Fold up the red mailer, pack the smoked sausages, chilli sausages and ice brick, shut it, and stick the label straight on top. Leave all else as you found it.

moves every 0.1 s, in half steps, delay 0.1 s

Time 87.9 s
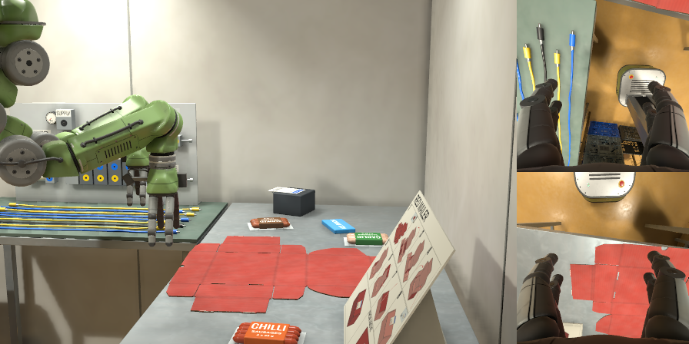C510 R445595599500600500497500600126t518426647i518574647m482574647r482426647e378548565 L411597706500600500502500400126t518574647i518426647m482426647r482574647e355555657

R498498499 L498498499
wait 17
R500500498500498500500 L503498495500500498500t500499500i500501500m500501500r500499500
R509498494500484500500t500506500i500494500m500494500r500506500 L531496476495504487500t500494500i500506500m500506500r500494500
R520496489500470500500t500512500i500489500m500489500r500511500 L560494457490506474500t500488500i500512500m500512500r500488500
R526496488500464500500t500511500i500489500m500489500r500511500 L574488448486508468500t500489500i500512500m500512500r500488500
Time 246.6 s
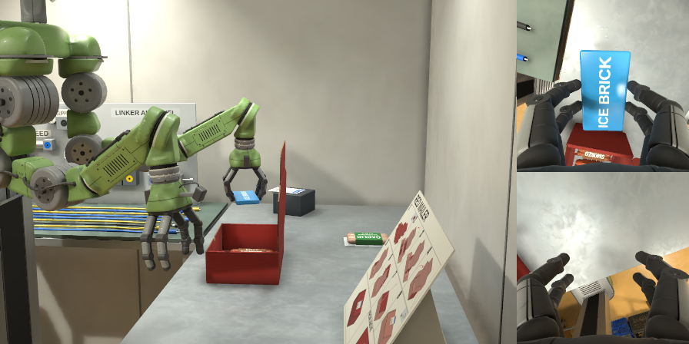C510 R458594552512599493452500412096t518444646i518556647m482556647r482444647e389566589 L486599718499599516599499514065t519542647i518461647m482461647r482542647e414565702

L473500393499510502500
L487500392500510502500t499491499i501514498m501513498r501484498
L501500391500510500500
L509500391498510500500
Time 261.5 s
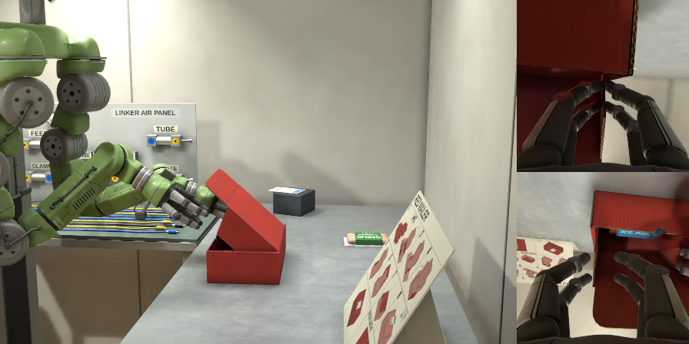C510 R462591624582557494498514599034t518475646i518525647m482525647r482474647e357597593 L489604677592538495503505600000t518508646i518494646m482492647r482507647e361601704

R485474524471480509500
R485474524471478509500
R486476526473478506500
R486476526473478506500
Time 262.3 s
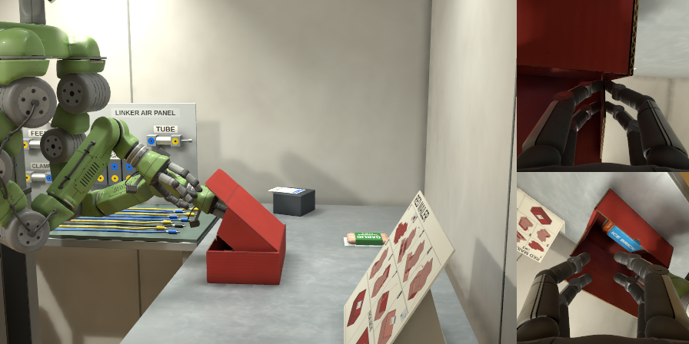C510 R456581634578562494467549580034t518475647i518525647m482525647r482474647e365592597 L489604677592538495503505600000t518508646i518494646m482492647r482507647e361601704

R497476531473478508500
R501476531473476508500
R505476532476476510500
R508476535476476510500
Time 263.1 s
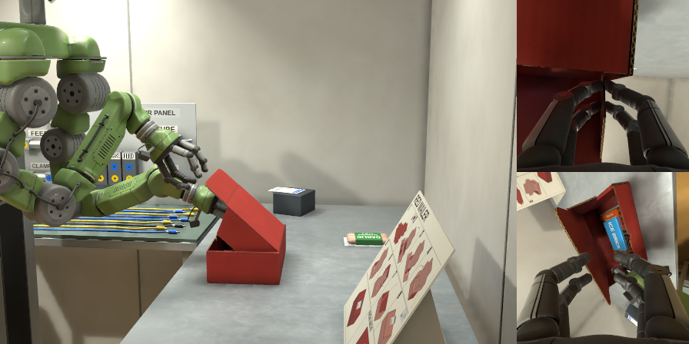C510 R457571649570571494437566540034t518475647i518525647m482525647r482474647e377579610 L489604677592538495503505600000t518508646i518494646m482492647r482507647e361601704

R515478536478474509500
R515476536478474509500
R514478534480474511500e530470532
R507486523489484507500e522486522
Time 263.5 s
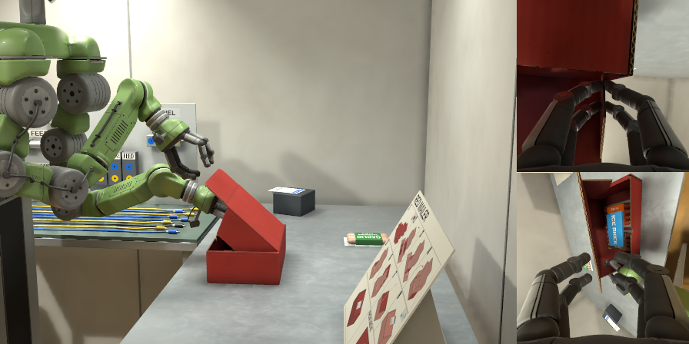C510 R461567657566575494426566515034t518475647i518525647m482525647r482474647e383571617 L489604677592538495503505600000t518508646i518494646m482492647r482507647e361601704

Re508498506
hold
Li499511495m499516491r499488494
hold
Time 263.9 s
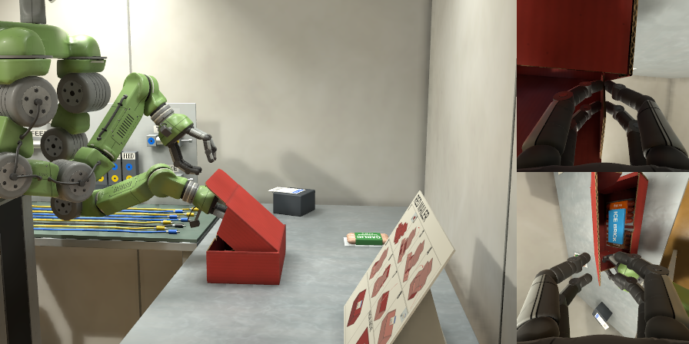C510 R462565660564577495423564506034t518475647i518525647m482525647r482474647e385569620 L489604677592538495503505600000t518508646i518494646m482492647r482507646e361600704

hold
R498498499
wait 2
Li499511496m499516492r499488495
Li499510496m499516492r499488495
Li499510496m499516492r499488495
R502510500 Li499511495m499516492r499488494
R506530499
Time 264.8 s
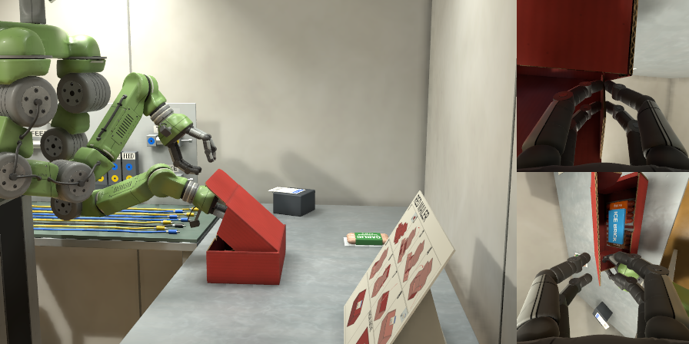C510 R462565660564577495424564506034t518475647i518525647m482525647r482474647e385569620 L489604677592538495503505600000t518508646i518494646m482492647r482507647e361600704

R512538499 Li499511495m499516491r499488494
R518534498 Li499511495m499516491r499488494
R522526497 Li499510496m499516492r499488494
R522520497 Li499510496m499516492r499488494
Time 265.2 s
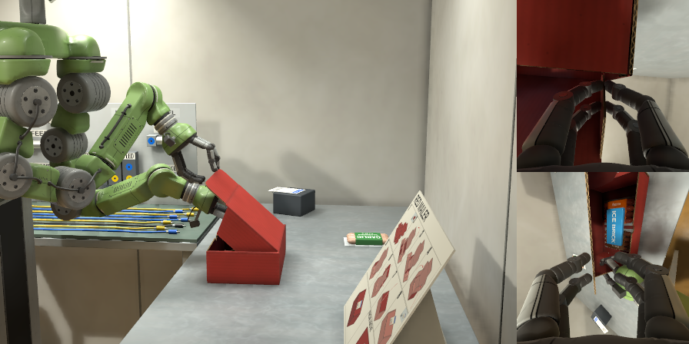C510 R465573660564577495423564506034t518475647i518525647m482525647r482474647e386574619 L489604677592538495503505600000t518508646i518494646m482492646r482506647e361600704

R516514498 Li499510496m499516492r499488494
R506506499 Li499510496m499516492r499488494
Li499510495m499516491r499488494
Li499510495m499516491r499488494
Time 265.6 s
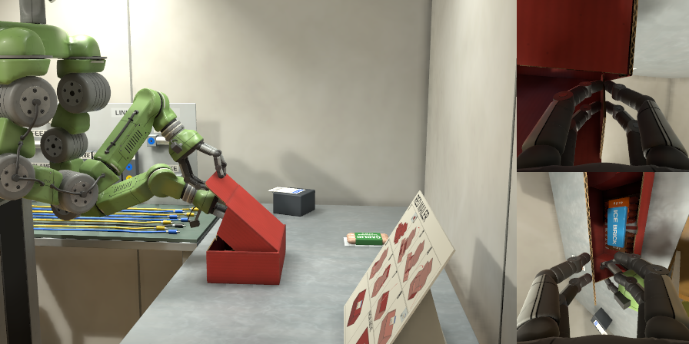C510 R468576659564577495423564506034t518475647i518525647m482525647r482474647e387575619 L489604677592538495503505600000t518508646i518494646m482492647r482506647e361600704

Li499510496m499516492r499488494
Rt500505500i500495500m500495500r500505500 L501496498500502498500t500496498i499505498m499508496r499494497
L505492497t500501500i500500501m500501500r500500501
Rt500505500i500495500m500495500r500505500 Li500499500m500499500r500501500
Rt500499500i500495500m500495500r500501500 L501492498t500501500i500498500m500498500r500501500
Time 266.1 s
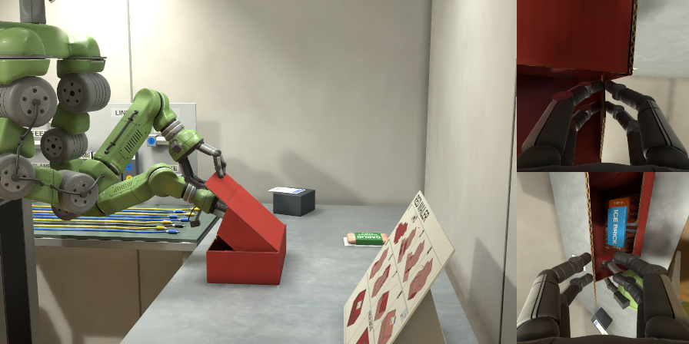C510 R469575659564577495424564506027t518478647i518521647m482521647r482477647e387575619 L490604677592538494504505600000t518509646i518493647m482491647r482508648e362601703

Ri500495500m500495500 L498494499t500501499i500498499m500498499r500502499
Ri500495500m500495500 L496496499t500502500i500497500m500497500r500503500
Ri500495500m500495500 L482492500t500508499i500490500m500492500r500510499
Ri500495500m500495500r500501499 L457482502t500515499i500485500m500487500r500514499
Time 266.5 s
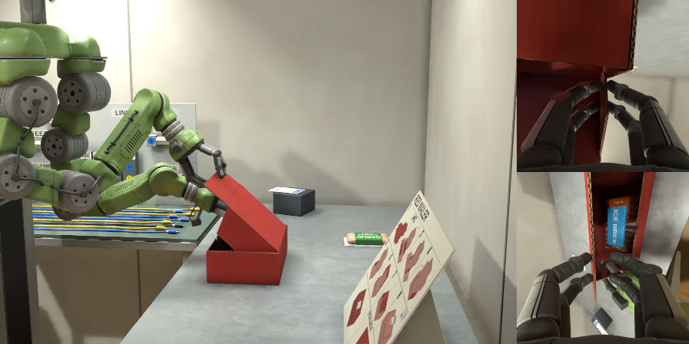C510 R469575659564577495423564507024t518476647i518516647m482517647r482476647e387575619 L490603677593537494504505600005t519512647i518491646m482489646r482510647e362601704

Ri500495500m500495500 L439476504t500519500i500482501m500483500r500518500
Ri500495500m500495500 L435474505t500518500i500481500m500482500r500519500
Ri500495500m500495500 L447472519501498504500t500516500i500481500m500481500r500519500
Ri500495500m500495500r500501500 L467470541505492511500t500516500i500481500m500481500r500519500
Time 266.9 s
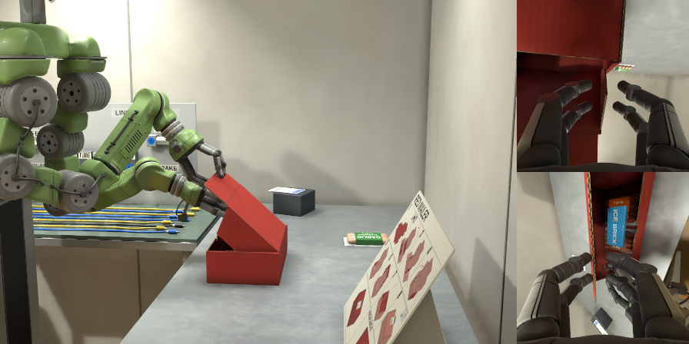C510 R468575659564577495424564507019t518476647i518511647m482511647r482476647e387575619 L479599677593537494504505600041t518531646i518474647m482473647r482527647e352598708

Ri500495500m500495500 L492470563509488519500t500517501i500481500m500481500r500519500
Rt500506498i500493496m500493496r500509497 L520472577510486526500i500485500m500485500r500515500
Rt500513496i500486492m500486492r500518494 L544478572509490531500t500507500
Rt500517494i500481488m500481488r500524491 L563484551506496535500
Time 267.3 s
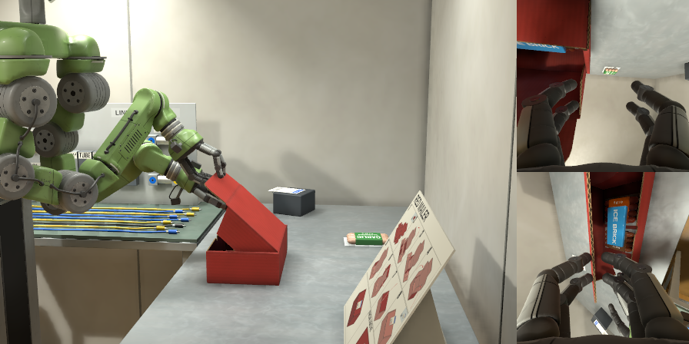C510 R468575659564577495424564507012t518477647i518505646m482505646r482477647e387575619 L476593690587549503496500600083t519551647i518452647m482451647r482549647e355597704

Ri500486491m500486491 L573488530502502536500
Rt500511496i500485492m500486493r500518493 L578488516499506537500
L578492510496508536500
L578492506494510536500
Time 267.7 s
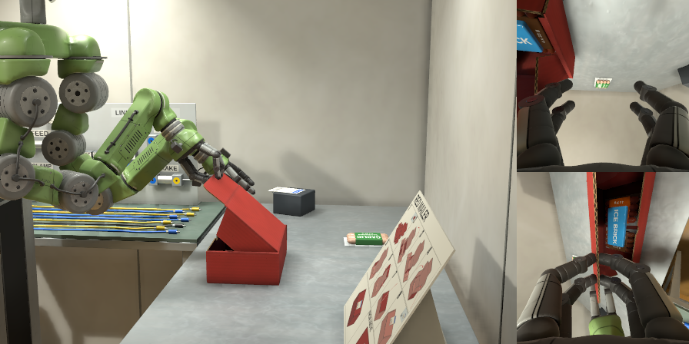C510 R469575659564577495424564507000t518484644i518499642m482499642r482484644e387575619 L491591698571570503498498600089t519553647i518448647m482447647r482553647e385594699

L577494502494510536500
L578498498494510534500
L578508482493510532500
L575520460490508529500
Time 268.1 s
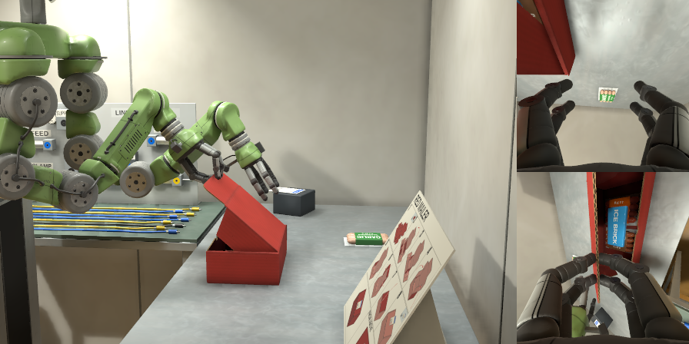C510 R468575659564577495424564507000t518484645i518499643m482498643r482484645e387575619 L508591699550586495505503600089t519553647i518448647m482447647r482553647e414581700

L565534437489506523500
L549544422487504515500
L532552420488502511500
L519560432491500506500
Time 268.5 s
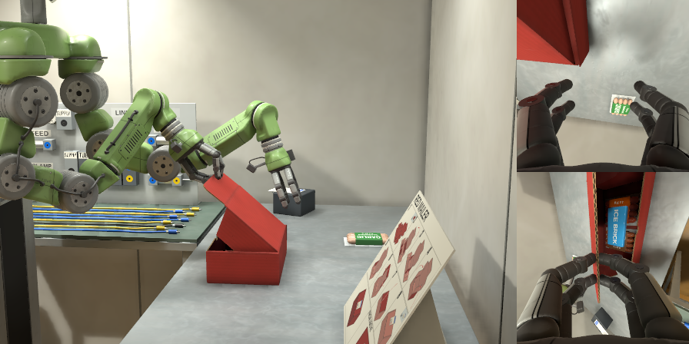C510 R468575659564577495424564507000t518484645i518499643m482498643r482484645e386575619 L523597687533593485509512599089t519553647i518448647m482447647r482553647e432571698

L503566454495500503500
L487568478
L480554494
L488526501
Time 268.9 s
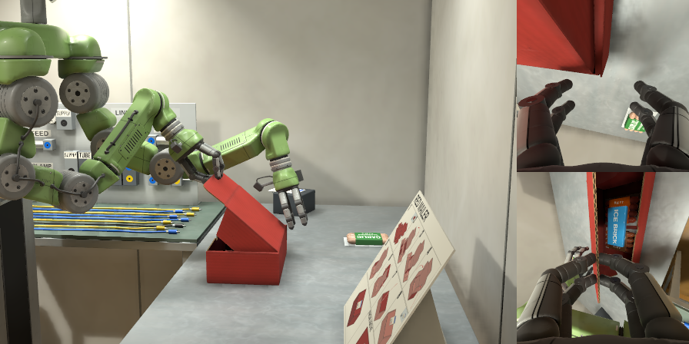C510 R468575659564577495424564507000t518484645i518499643m482498643r482484645e386575619 L525610677529594481509517598089t519553647i518448647m482447647r482553647e433574695

L496506501
hold
L496502499
hold
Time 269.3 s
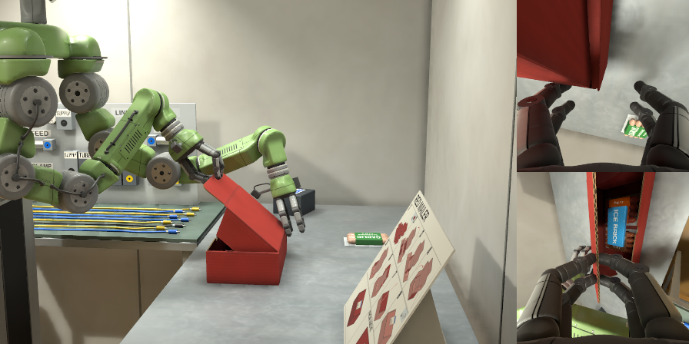C510 R468575659564577495424564507000t518484645i518499643m482498643r482484645e386575619 L523614678529594481509517598090t519553647i518447647m482447647r482553647e431576695

L498500499500500500500
R498504499498502492500 L497500497
R493512496496502476500 L498500492
R490518494496502466500 L498500490500502498500
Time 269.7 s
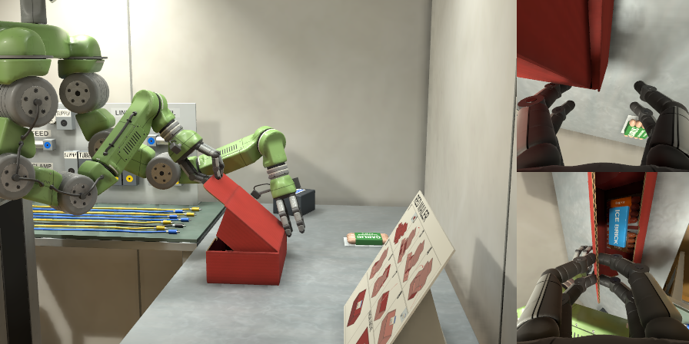C510 R468575659568573494427568507000t518484645i518499643m482498643r482484645e386576619 L523614677529594481508518598090t519553647i518447647m482447647r482553647e431576695

R491522496495502462500
R495528495495500460500 L497498497i500499500
R499532494495500460500
R505536495495500462500i500488493m500489494
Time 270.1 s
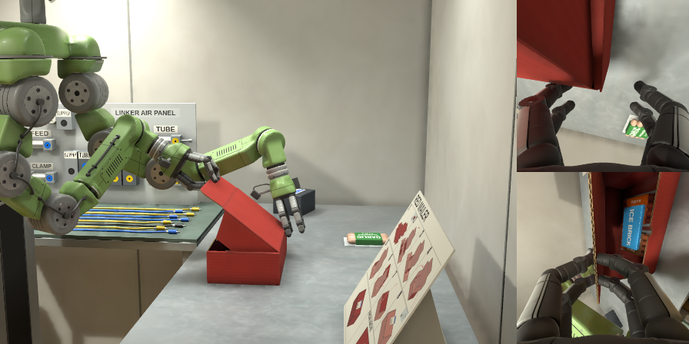C510 R467579659586551492449586505000t518484645i518497642m482497642r482484645e377587612 L523614677530593480509518598089t519553647i518448647m482447647r482553647e431576695

R512540497495500462500
R518544496495500462500 L498502499500502502500i500497499
R524544496496500464500 Li500496499
R532546496494500465500 Li500495499
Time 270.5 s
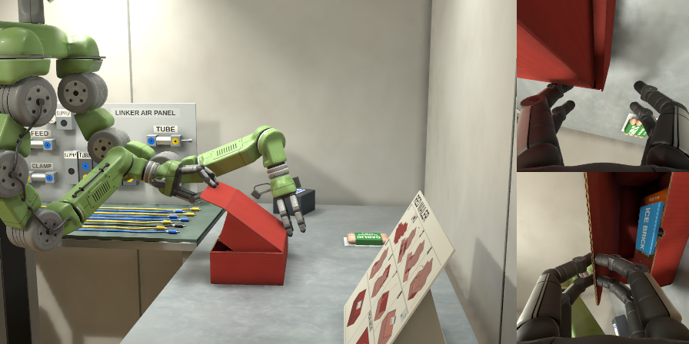C510 R467584658597523491477597503000t518483645i518496641m482496640r482483644e370594603 L524613676530594482507517598087t519553647i518450647m482447647r482553647e431575694

R538546497494502465500
R536538498496502464500i500487492m500488493 Li500494499
R532530496496500464500i500484490m500485491 Li500494499
R524522496495500472500
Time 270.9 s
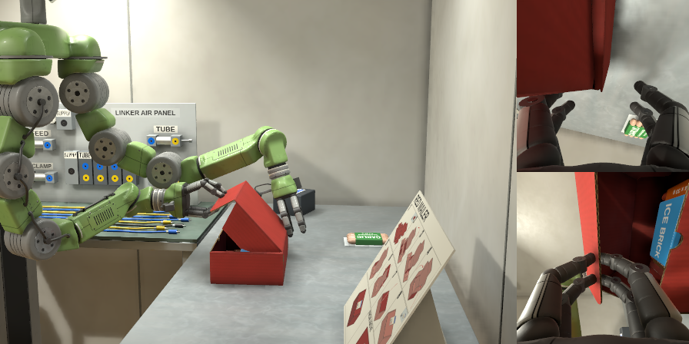C510 R474590658599495490505600500000t518483645i518500644m482500643r482483645e369598600 L524614677529594481508517598089t519553647i518448647m482447647r482553647e431575695

R514514499497500488500 Li500495499
Rt500511496i500482489m500483489
Li500494499
hold
Rt500506498i500491495m500491495r500510497
Rt500501500i500500499m500499500r500501500 Li500494498
